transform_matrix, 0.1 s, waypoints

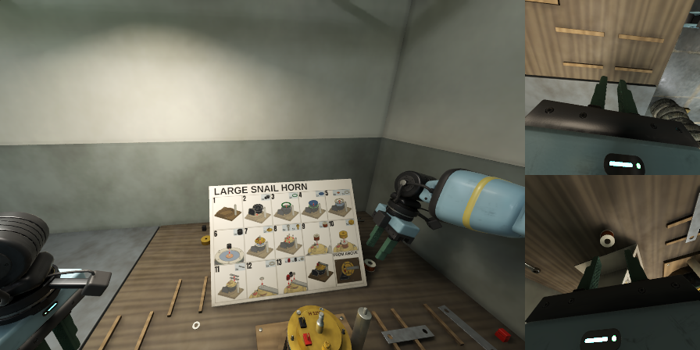R 656 -331 81, 1 29 -96, -100 4 0, 43. L 397 318 102, 0 1 -100, -100 1 0, 20. Base. Camera 218 0 470, 94 0 -34, 0 -100 0
right matrix: -0.042 -0.999 0.010 0.656 -0.956 0.043 0.289 -0.331 -0.290 0.003 -0.957 0.081; gripper: 0.043
left matrix: -0.009 -1.000 -0.004 0.397 -1.000 0.009 0.009 0.318 -0.009 0.004 -1.000 0.102; gripper: 0.020
base: 0.000 0.000 0.000

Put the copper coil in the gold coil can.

right matrix: -0.133 -0.990 0.047 0.663 -0.946 0.141 0.293 -0.329 -0.297 -0.006 -0.955 0.069
left matrix: -0.009 -1.000 -0.003 0.396 -1.000 0.009 -0.004 0.318 0.004 0.003 -1.000 0.102
